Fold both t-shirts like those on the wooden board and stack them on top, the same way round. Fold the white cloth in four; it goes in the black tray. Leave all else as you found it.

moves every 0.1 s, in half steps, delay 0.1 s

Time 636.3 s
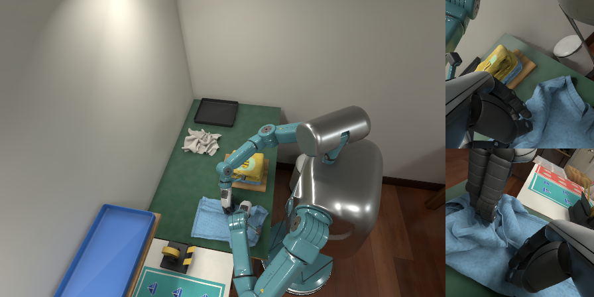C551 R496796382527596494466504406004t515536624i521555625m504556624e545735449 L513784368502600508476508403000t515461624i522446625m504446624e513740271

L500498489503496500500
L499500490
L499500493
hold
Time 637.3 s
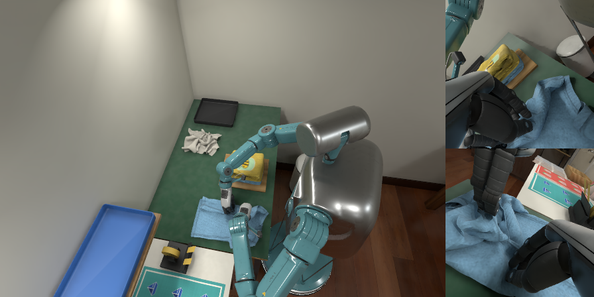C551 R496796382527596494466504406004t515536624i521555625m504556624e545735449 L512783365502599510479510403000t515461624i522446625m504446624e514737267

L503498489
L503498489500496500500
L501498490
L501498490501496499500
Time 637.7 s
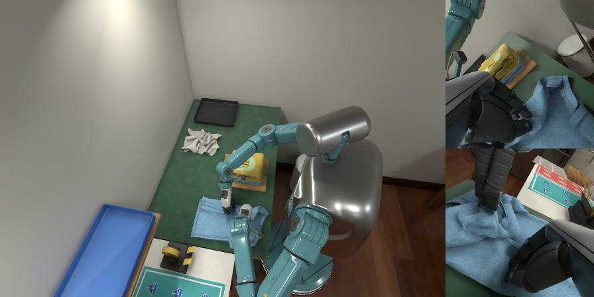C551 R496796382527596494466504406004t515536624i521555625m504556624e545735449 L513782363502599510482510402000t515460624i522446625m504446624e515734264

L503498489501496499500
L501500487500496500500
L503500489500496500500
L503500489500496500500
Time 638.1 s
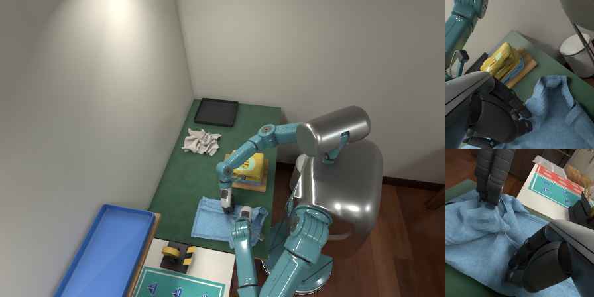C551 R496796382527596494466504406004t515536624i521555625m504556624e545735449 L513782361502599511485511402000t515460624i522446625m504446624e517731262

L503500489500496500500
L501500487499496499500
L501500487500496500500
L501502490500496500500
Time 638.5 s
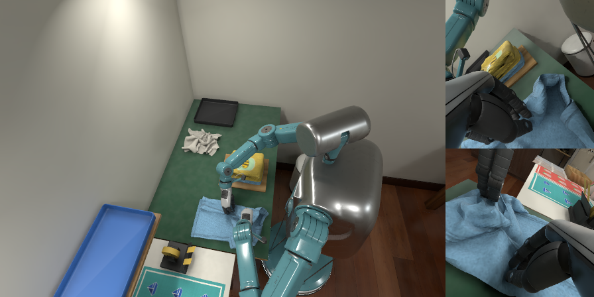C551 R496796382527596494466504406004t515536624i521555625m504556624e545735449 L514782358502599510488510401000t515460624i522446625m504446624e518728259

L503502489500496500500
L501502490500496500500
L500502492
hold
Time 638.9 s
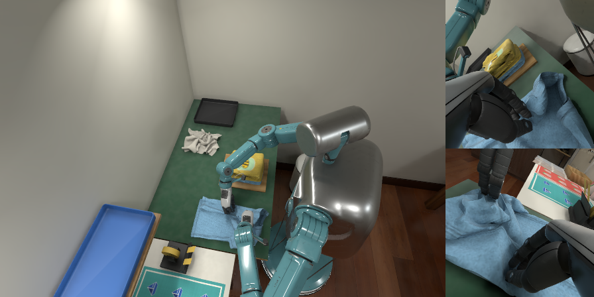C551 R496796382527596494466504406004t515536624i521555625m504556624e545735449 L514782356501599511490511401000t515460624i522446625m504446624e519725257

L501500499
hold
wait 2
L499506507500502500500
L497512517501506499500
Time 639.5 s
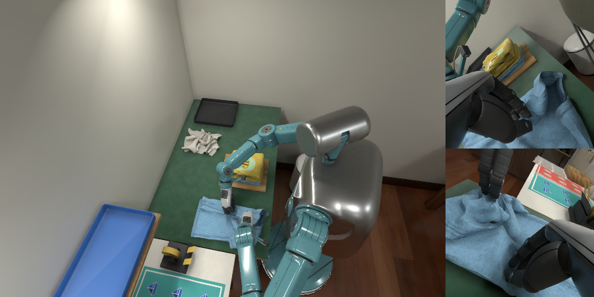C551 R496796382527596494466504406004t515536624i521555625m504556624e545735449 L514783355501599511491511401000t515460624i522446625m504446624e519724257

L496514521503508500500
L497514520503508500500
L497514520503508500500
L497514520503508500500
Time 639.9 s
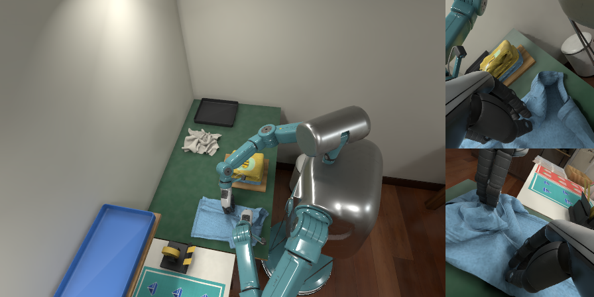C551 R496796382527596494466504406004t515536624i521555625m504556624e545735449 L514785359502599512486512402000t515460624i522446625m504446624e518730260

L499508513
hold
hold
hold
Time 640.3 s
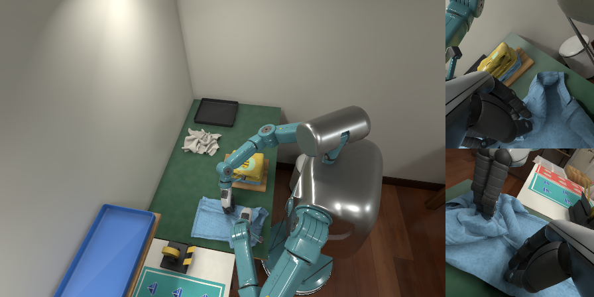C551 R496796382527596494466504406004t515536624i521555625m504556624e545735449 L513787362502599513482513402000t515460624i522446625m504446624e517734263

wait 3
R501504501
R501502501
R503502506
R504502510
R506502511
R506502511
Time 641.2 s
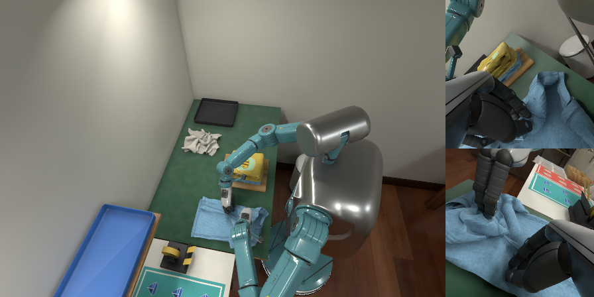C551 R497795383527596494466504406004t515536624i521555625m504557625e545735450 L513787362502599513482513402000t515460624i522446625m504446624e517734263

R506502511
R506502514m500499500
R506502514
R504502513t500501500i500499500
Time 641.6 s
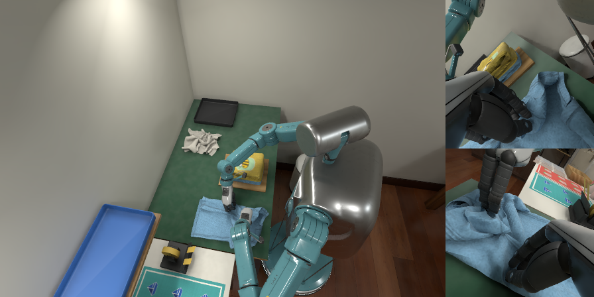C551 R498795385527596494466504406005t515536624i521555625m504557625e546735453 L513787362502599513482513402000t515460624i522446625m504446624e517734263

R504502510
R506502511
R504502513
R504502513
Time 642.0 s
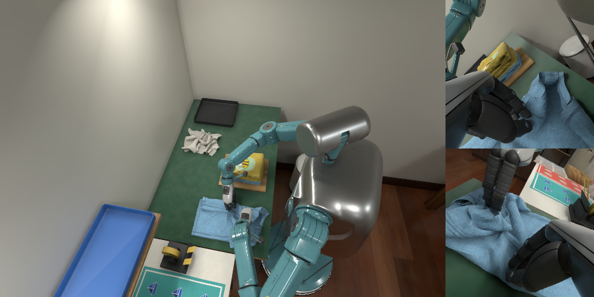C551 R499795387527596495466504406003t515537624i521554625m504557625e547735455 L513787362502599513482513402000t515460624i522446625m504446624e517734263

hold
hold
hold
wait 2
L500510503504500499500
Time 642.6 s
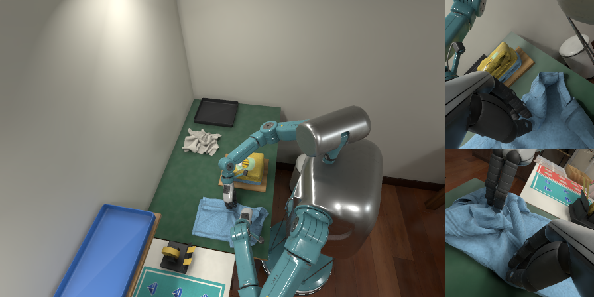C551 R499795388528596494466504406003t515537624i521554625m504557625e548735456 L513787362502599513482513402000t515460624i522446625m504446624e517734263

L500518503510500499500
L500522503510500499500
L499522501510502499500
L500522503510502499500
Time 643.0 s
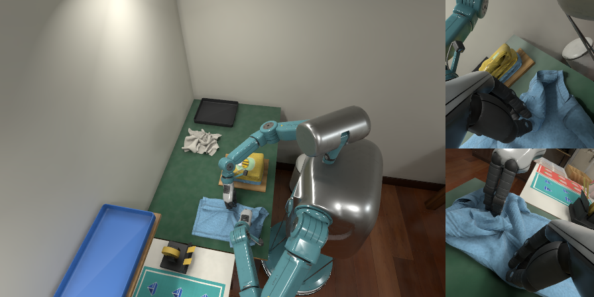C551 R499795388528596495466504406003t515537624i521554625m504557625e548735456 L513790363504598519482519403000t515460624i522446625m504446624e519734262

L499520501510500499500
L499512501
hold
hold
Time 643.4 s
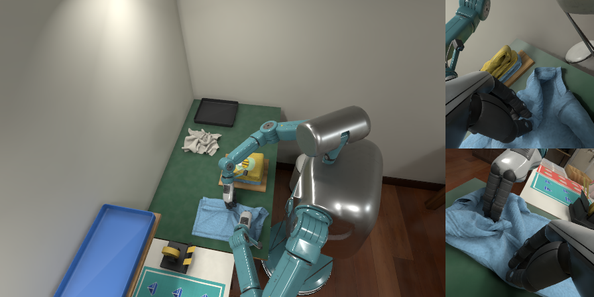C551 R499795388528596495466504406003t515537624i521554625m504557625e548735456 L513794363504597524482524405000t515460624i522446625m504446624e520735262

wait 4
R501496501 L500500497t502488495
R501488501t500499500i500502500m500499500 L500500494t501494498i499504498m501500500
R500484500t500495500i500507500m500504500 L500498492t501504500i499495500m500494501
R499482499t500498500i500504500m500502500 L499498490t500505501m500496501
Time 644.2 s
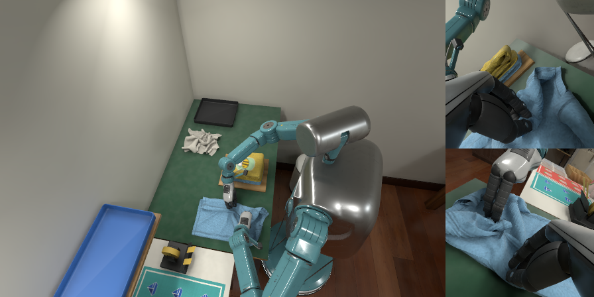C551 R499794389528596495466505406003t515537624i521554625m504557625e548735456 L513794362504597524482524405000t515460624i522446625m504446624e520735261

R500482500t500493500i500508500m500507500 L497498492t500511501i500489500m499490501
R500482500t500498500i500502500m500502500 L499498493t500506501i500495501m500497501
R500484500t500494500i500506500m500506500 L499498493t500507500i500494500m500494500
R499484499 L499500493t500503500
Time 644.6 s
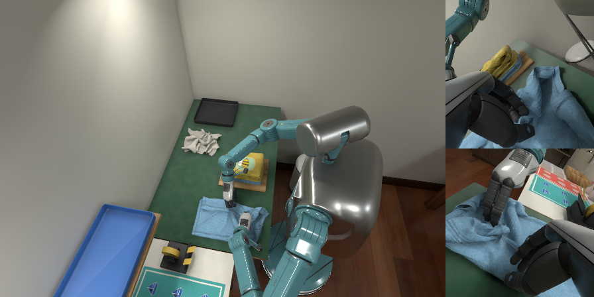C551 R499791389528596495466505406015t515532624i521562625m504562625e548733457 L513793361504597524482524405016t515469624i521437625m504437625e520733260

L499500496i500498500
R500496500 L500500497m500499500
hold
hold
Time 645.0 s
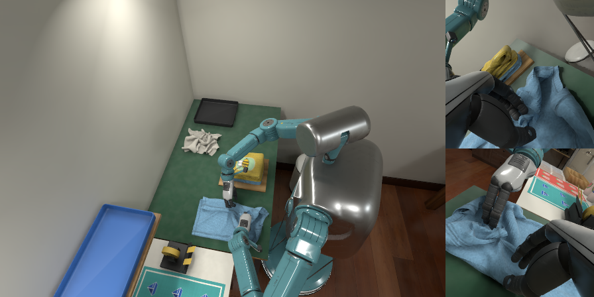C551 R499789389528596495466505406022t515528624i521565625m504566625e547732458 L513793360504597524482524405022t515471624i521435625m504434625e520732259

hold
R501496501501502504500 L500494500500498500500
R503488503501504507500 L499486499497496500500
R503482506504508510500 L499480496494492500500
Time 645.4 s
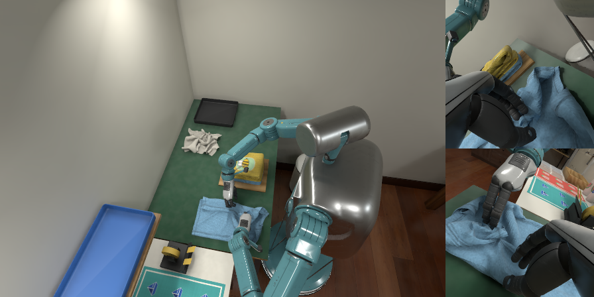C551 R499788389526596495465504406023t515528624i521565625m504566625e548732459 L513792360504597524483524404022t515472624i521435625m504434625e520731259

R503480508506510511500i500501500 L497474494492490500500t500501500i500499500
R503478508504510513500 L496472496492490500500
R503478508504510513500 L494474497493490501500m500499500
R503480508504510513500e507480527 L493474496493490501500
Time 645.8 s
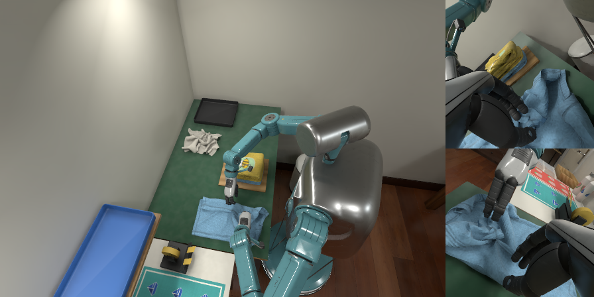C551 R499784391517598497458504409023t515528624i521566625m504566625e549729464 L512787358503598518490519402023t515472624i521434625m504434625e520728258

R503480508503510511500 L493474496492490500500
R503480508503510508500 L490476496492488500500
R503480508501510507500 L487478496494486500500
R501480507501508504500 L484478496494484500500
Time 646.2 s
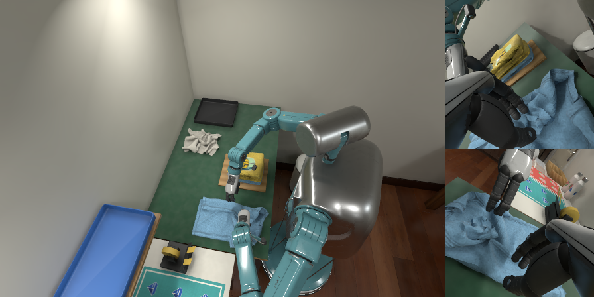C551 R500780392510600498451503413023t515528624i521566625m504566625e551726469 L510782357501599513498513401024t515472624i521434626m504433625e519726258

R499482507501508504500 L480478497494484500500
R497484509501508504500 L475478497493484499500
R499484510501506504500 L470480499493484499500
R499484510501506504500 L466480500493484499500
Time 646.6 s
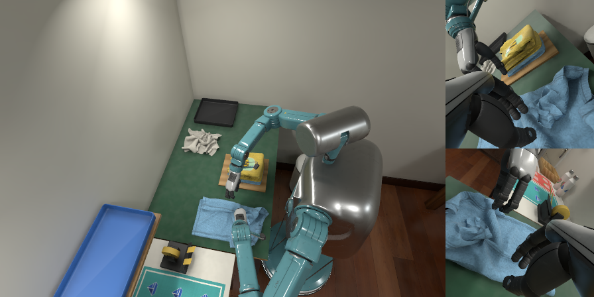C551 R499776394506600499446502416023t515528624i521566625m504566625e552724472 L505777356500600509510509401024t515472624i521434626m504433625e518724257

R497484509501508504500 L462480499494484500500
R496484507501508504500 L459480499494484500500
R496486507501508504500 L458482500494486500500
R497488509501508504500 L456484502494486500500
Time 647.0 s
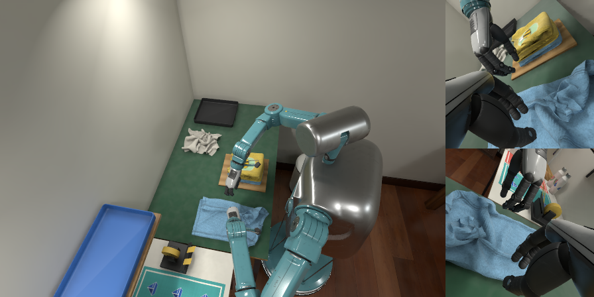C551 R499772396503600500442501419023t515528624i521566625m504566625e553722474 L497773356500600504521504402024t515472624i521434626m504433625e516725259

R497488509501506504500 L460486500494486500500
R497490506500504503500 L469490500496490499500
R497494503500504503500 L477494500497494500500
L486496500497496500500
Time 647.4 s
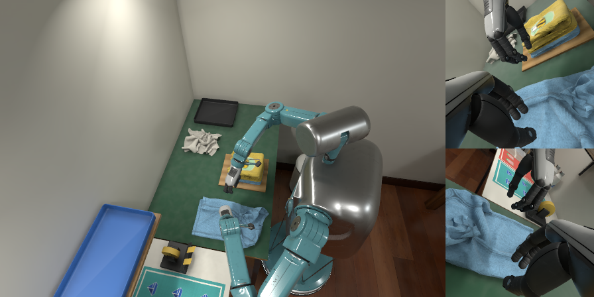C551 R498770397500600500438500421023t515528624i521566625m504566625e554721475 L490771356501600501529501404024t515472624i521434626m504433625e513727262

hold
hold
hold
R500502503 L490502510
R501504507i500499500 L477504520
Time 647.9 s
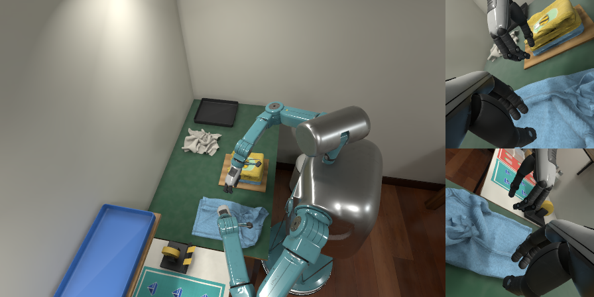C551 R498770397500600500438500422023t515528624i521566625m504566625e554721475 L489770356501600500530500405024t515472624i521434626m504433625e512728263

R501506510 L465506530501498501500
R503508511500502500500t500501500m500499500 L456508536
R504508513 L452508540
R503508514 L451506541499498501500
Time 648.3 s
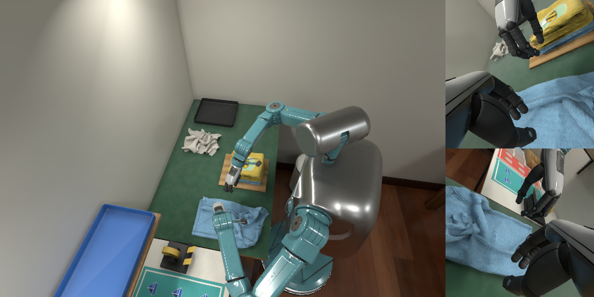C551 R498771399499600500437500422023t515528624i521566625m504566625e555722477 L482771362500600501531500405024t515472624i521434626m504433625e509734270

R503508514501502499500i500499500 L452506540
R501508513 L454506538500496500500
R503506511 L456506536
R503506511 L461506534
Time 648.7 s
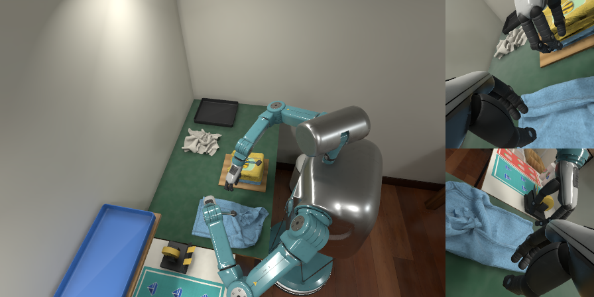C551 R499773402500600501436501423021t515529624i521565625m504565625e557722478 L472773370500600500532500405024t515472624i521434626m504433625e503739281

R503504508 L469504528500498503500
R501504504500502500500 L479504519
L489502509
hold
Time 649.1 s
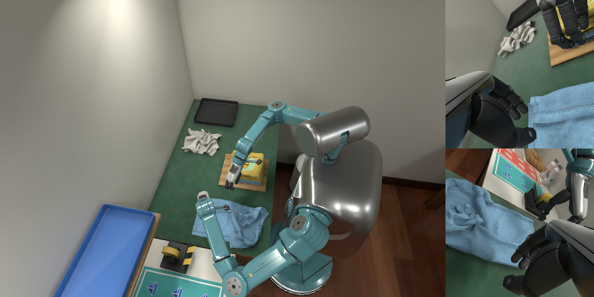C551 R499774404500600501436501423021t515529624i521565625m504565625e558723479 L465774376500600500534500406024t515472624i521434626m504433625e500741289

hold
hold
B497501505
B488503518
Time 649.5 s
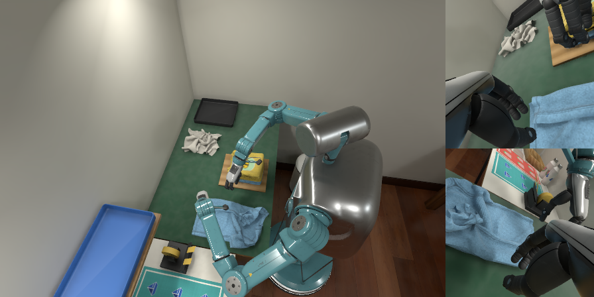C551 R499774404500600501436501424021t515529624i521565625m504565625e558723479 L464774376500600500534500406024t515472624i521434626m504433625e500741289

B476506535
B466508550
B461509558
B461509559
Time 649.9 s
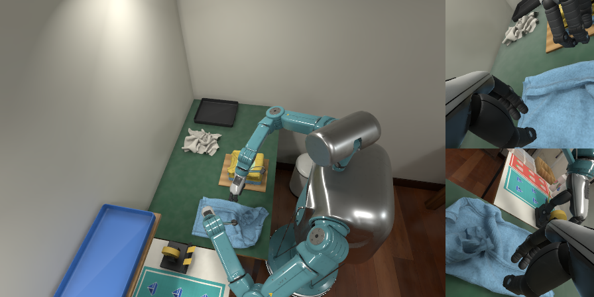C551 R504774384500600501445501416021t515529624i521565625m504565625e555723469 L473774352500600500545500411024t515472624i521434626m504433625e515741274

R500500503 B465508552
B474506539
B486503522
hold
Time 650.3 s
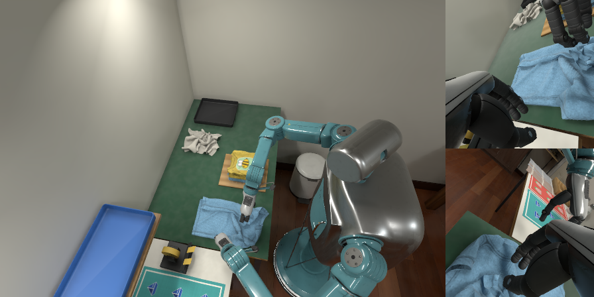C551 R514774362500600501458501409021t515529624i521565625m504565625e552723451 L488774326499600500557501418024t515472624i521434626m504433625e543741252

hold
hold
hold
hold
